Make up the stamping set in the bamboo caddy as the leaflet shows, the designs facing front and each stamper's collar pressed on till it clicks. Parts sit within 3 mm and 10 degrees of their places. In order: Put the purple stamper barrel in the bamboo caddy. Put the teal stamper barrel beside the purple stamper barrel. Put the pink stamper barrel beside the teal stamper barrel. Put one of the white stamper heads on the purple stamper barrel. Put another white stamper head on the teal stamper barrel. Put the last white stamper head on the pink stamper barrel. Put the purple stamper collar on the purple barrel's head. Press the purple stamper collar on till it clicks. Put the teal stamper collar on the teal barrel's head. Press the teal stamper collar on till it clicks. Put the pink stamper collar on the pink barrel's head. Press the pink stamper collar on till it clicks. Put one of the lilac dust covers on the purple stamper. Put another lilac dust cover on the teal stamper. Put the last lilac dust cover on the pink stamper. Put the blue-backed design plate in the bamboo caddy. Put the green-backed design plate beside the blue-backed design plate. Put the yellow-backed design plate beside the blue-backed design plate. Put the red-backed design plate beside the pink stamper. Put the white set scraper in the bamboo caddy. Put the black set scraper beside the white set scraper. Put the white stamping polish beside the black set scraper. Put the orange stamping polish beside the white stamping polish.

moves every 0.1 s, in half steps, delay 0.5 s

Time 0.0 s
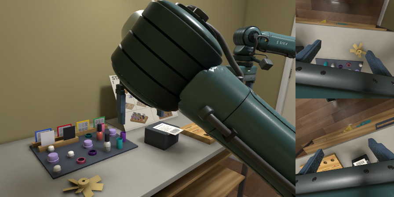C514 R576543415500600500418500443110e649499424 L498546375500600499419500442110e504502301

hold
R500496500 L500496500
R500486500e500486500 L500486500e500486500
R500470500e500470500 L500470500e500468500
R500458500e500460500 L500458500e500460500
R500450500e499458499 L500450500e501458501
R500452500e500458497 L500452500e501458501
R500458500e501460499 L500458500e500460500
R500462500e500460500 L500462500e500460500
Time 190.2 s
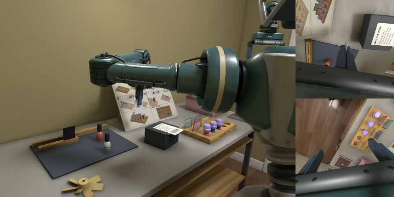C514 R625512474500600500400500509110e686470432 L499565481500600500570500428000e469518416

L617522560
L614524560
L614524560
L614526560500498500500e606504566
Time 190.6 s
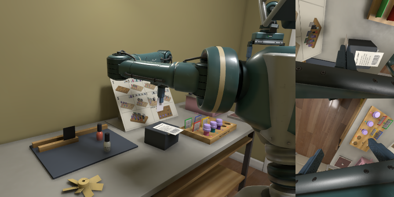C514 R625512474500600500400500509110e686470433 L525565494500600500570500429000e481517438

L615526561e615502555
L614524560
L611524557501500499500
L595524550
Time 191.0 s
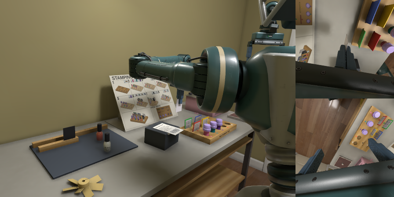C514 R625512474500600500400500509110e686470433 L547569506500600500570500429000e495518452

L574524541
L546530527
L523536516
L506524508
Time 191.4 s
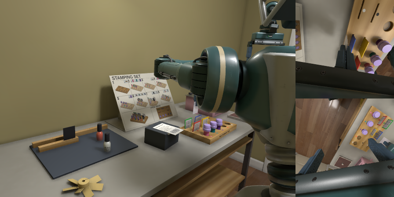C514 R625512474500600500400500509110e686470433 L573575519499600499571500430000e521519465

L500508503
hold
hold
L499502501
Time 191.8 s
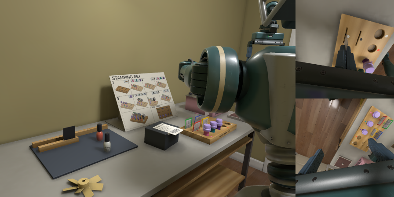C514 R625512474500600500400500509110e686470433 L590581528500600500571500430000e547523467

L499504504
L500506503
L501508501
L501510501
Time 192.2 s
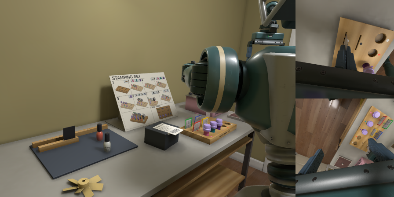C514 R625512474500600500400500509110e686470433 L591583529500600500571500430000e548524467

L500512500
L500512500
L499512501
L500512500
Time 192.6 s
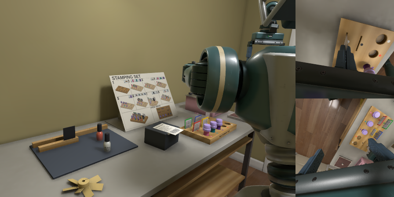C514 R625512474500600500400500509110e686470433 L591585529500600500571500430000e549524467

L500512500
L500512500
L500510500
L500508500
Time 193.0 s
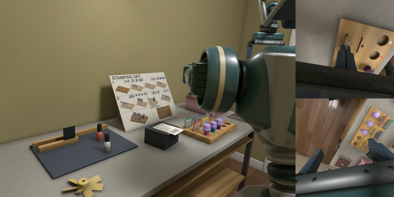C514 R625512474500600500400500509110e686470433 L591587529500600500571500430000e549525467

hold
hold
L500500500
hold
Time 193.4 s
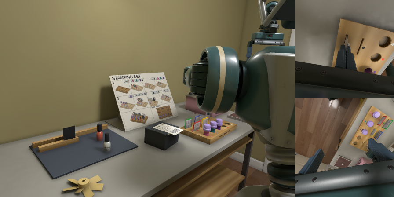C514 R625512474500600500400500509110e686470433 L591589529500600500571500430000e550527467

hold
hold
L500500500500500500513
hold
hold
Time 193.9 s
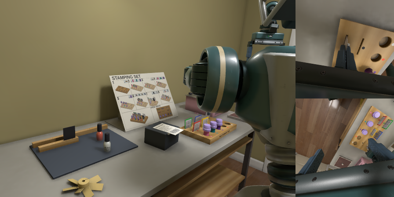C514 R625512474500600500400500509110e686470433 L591589529500600500571500430000e550527467

hold
hold
L500482500
L497460500
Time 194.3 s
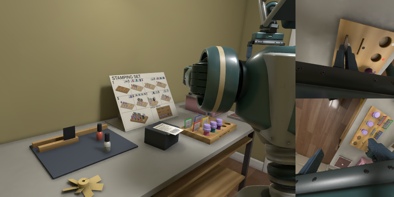C514 R625512474500600500400500509110e686470433 L591589529500600500571500430009e550527467

L490452496
L481456491500500500504
L458468480
L434484468
L409492459
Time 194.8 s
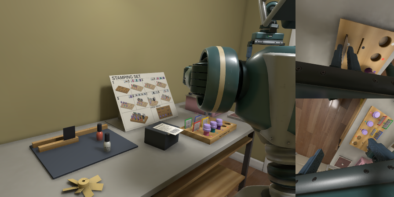C514 R625512474500600500400500509110e686470433 L591587529500600500571500430013e548524467

L394496450
L385496445
L383496443
L383498443500502500500
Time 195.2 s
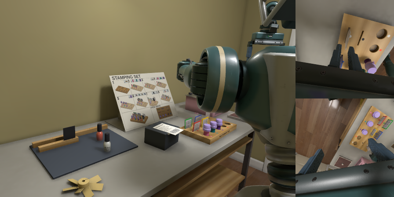C514 R625512474500600500400500509110e686470433 L584579526500600501571501430017e533521467

L383498443
L383498443
L382498445
L386498446497502500500
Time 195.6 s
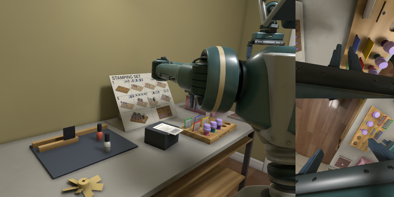C514 R625512474500600500400500509110e686470433 L560577515500600501571500430017e505521458

L385498445
L385498445
L383500443499500501500
L383502443
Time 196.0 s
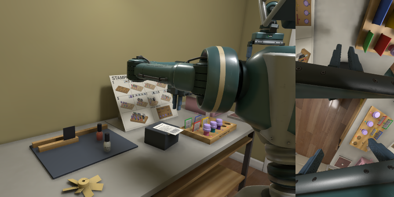C514 R625512474500600500400500509110e686470433 L535577502500600501571501429017e484521441

L385502445499502501500
L385500445
L385500445
L386502446
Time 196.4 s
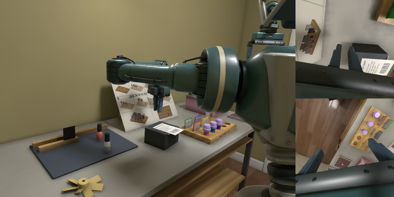C514 R625512474500600500400500509110e686470433 L509576490501600500570500428017e471520421

L383502443
L385502445500502500500e495498441
L386502446e498502449
L385502445e499500458
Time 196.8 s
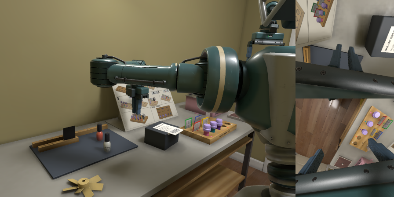C514 R625512474500600500400500509110e686470433 L484576477500600500569500428017e465519402

L385504445e499500472
L389508446
L395508448
L416508458
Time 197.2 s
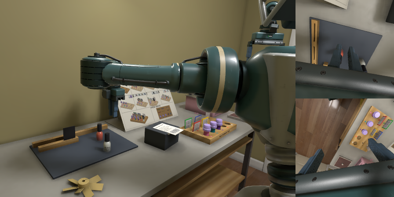C514 R625512474500600500400500509110e686470433 L461577466501600500569500427017e465518391

L444510472
L468508487
hold
L500500500
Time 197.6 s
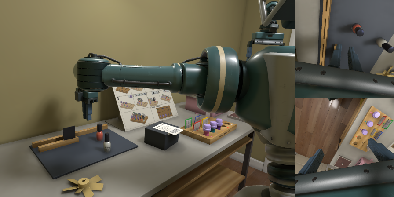C514 R625512474500600500400500509110e686470433 L433578452501600500569500427017e465518384

L500500500
hold
hold
L500516500
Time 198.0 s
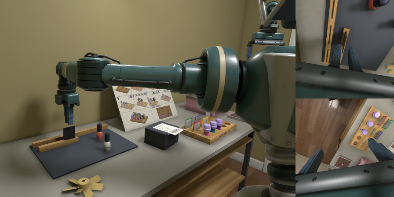C514 R625512474500600500400500509110e686470433 L422579447501600500569500427017e465518385

L500536500
L500544500
L500542500
L500528500
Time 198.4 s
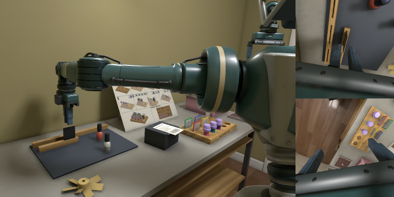C514 R625512474500600500400500509110e686470433 L422579447500600500569500427017e465518385

L501512501500500500483
hold
L500500500
hold
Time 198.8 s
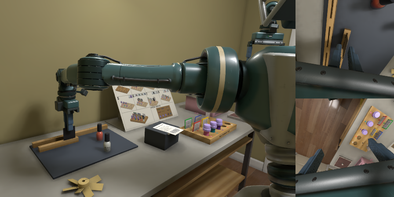C514 R625512474500600500400500509110e686470433 L422588447500600500569500427017e465518387

hold
hold
hold
L500480500
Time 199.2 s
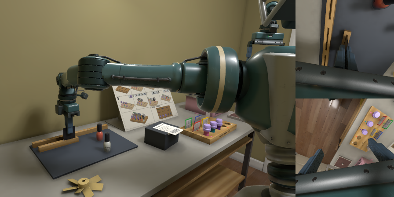C514 R625512474500600500400500509110e686470433 L422590447500600500569500427001e465518387

L501452501
L517440508e498502485
L537442516e501504482
L563442526
L589442537500500500500
L603448542
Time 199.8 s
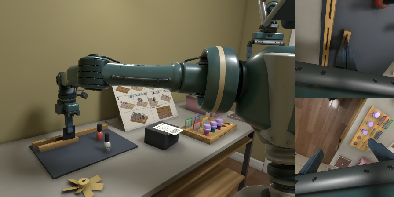C514 R625512474500600500400500509110e686470433 L422586447500600500569500427000e465518386

L603460542
L612476547
L619490551
L625496554
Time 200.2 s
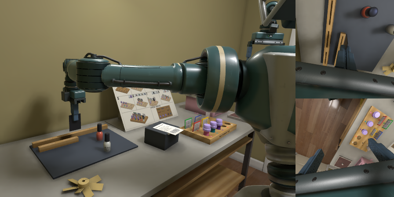C514 R625512474500600500400500509110e686470433 L433573452500600500569500427000e465518383

L626498555500498500500
L626498555
L624498552
L625498551500498497500
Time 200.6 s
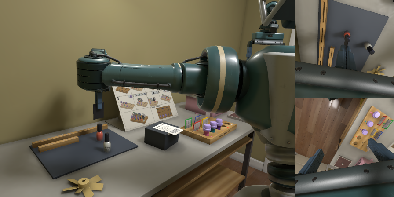C514 R625512474500600500400500509110e686470433 L454566460499600500569501427000e465517386

Re500502500 L625498551e524500591
L624498552e533496596
L622496554e543496598
L625500551
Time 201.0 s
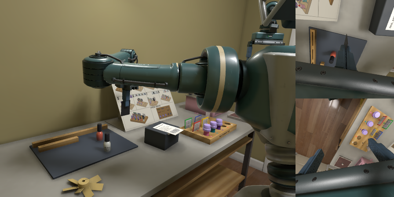C514 R625512474500600500400500509110e686470433 L485565474499600500569501428000e466518404

L625502551
L625506554501498499500
L624510552
L625510551
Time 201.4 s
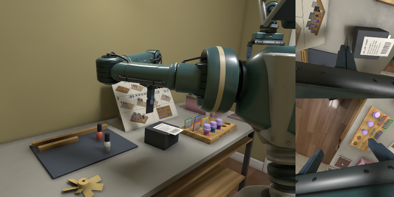C514 R625512474500600500400500509110e686470433 L513564485500600500570500428000e473518426

L625510551e599498576
L626510552e607498567
L624512552e614500557
L619522551e619504545
